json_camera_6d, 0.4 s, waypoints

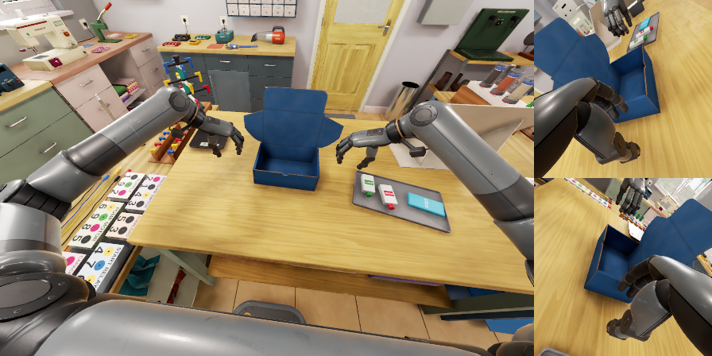R 278 -53 591, -7 62 78, -89 -39 23, 47, tips 16 15 124, 26 79 125, 6 79 124, -15 79 121. L -135 -93 623, 8 63 77, -97 23 -9, 51, tips 17 -13 124, 27 -81 125, 6 -81 124, -16 -81 121. Base. Head 7 50. Camera 563, 0 -64 -77
{"right": {"position": [0.278, -0.053, 0.591], "rotation": [-0.447, 0.684, -0.576, -0.892, -0.389, 0.230], "gripper": 0.047, "thumb": [0.016, 0.015, 0.124], "index": [0.026, 0.079, 0.125], "middle": [0.006, 0.079, 0.124], "ring": [-0.015, 0.079, 0.121]}, "left": {"position": [-0.135, -0.093, 0.623], "rotation": [0.231, 0.744, -0.627, -0.970, 0.228, -0.088], "gripper": 0.051, "thumb": [0.017, -0.013, 0.124], "index": [0.027, -0.081, 0.125], "middle": [0.006, -0.081, 0.124], "ring": [-0.016, -0.081, 0.121]}, "base": [0.000, 0.000, 0.000], "head": [0.114, 0.877]}

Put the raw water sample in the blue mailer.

{"right": {"position": [0.417, 0.016, 0.587], "rotation": [-0.183, 0.867, -0.463, -0.982, -0.144, 0.119], "gripper": 0.055, "thumb": [0.017, 0.011, 0.123], "index": [0.026, 0.083, 0.125], "middle": [0.006, 0.083, 0.124], "ring": [-0.015, 0.083, 0.121]}, "left": {"position": [-0.135, -0.093, 0.623], "rotation": [0.231, 0.744, -0.627, -0.970, 0.228, -0.088], "gripper": 0.052, "thumb": [0.017, -0.013, 0.124], "index": [0.027, -0.081, 0.125], "middle": [0.006, -0.081, 0.124], "ring": [-0.015, -0.081, 0.121]}, "base": [0.000, 0.000, 0.000], "head": [0.114, 0.877]}
